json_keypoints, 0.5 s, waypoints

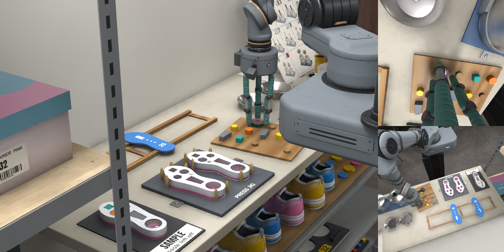R 446 -255 34, -1 1 -100, -49 -87 0, 39. Camera -386 1154 740, 55 -73 -41, -80 -60 -2
{"arm": {"points": [447.1, -255.6, 153.9, 460.7, -229.3, 34.0, 431.9, -280.4, 33.9]}}

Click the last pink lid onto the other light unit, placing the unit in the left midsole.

{"arm": {"points": [447.3, -255.7, 152.9, 457.9, -234.6, 32.9, 434.9, -275.2, 32.8]}}
